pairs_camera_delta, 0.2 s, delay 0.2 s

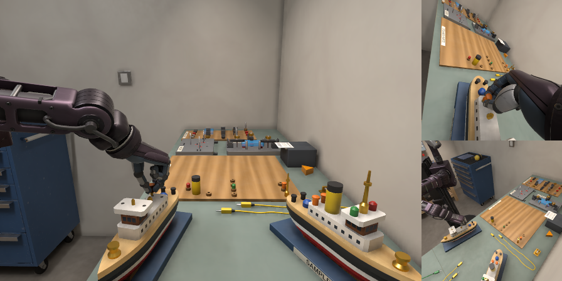R -123 97 519, 1 94 34, 73 -24 64, 2, tips 13 31 105, 20 49 106, 5 43 104, -8 35 48, -18 34 44. Base. Camera 357, -1 -97 -26

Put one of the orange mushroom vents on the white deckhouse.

position x=+1 y=+4 z=+0 grip=-2 thumb thumb_x=+2 thumb_y=+8 thumb_z=-2 index index_x=-1 index_y=-8 index_z=-2 middle middle_x=+0 middle_y=+0 middle_z=+0 ring ring_x=+0 ring_y=+0 ring_z=+0 little little_x=+0 little_y=+0 little_z=+0 | base forward=+0 left=+0 turn_left=+0.0
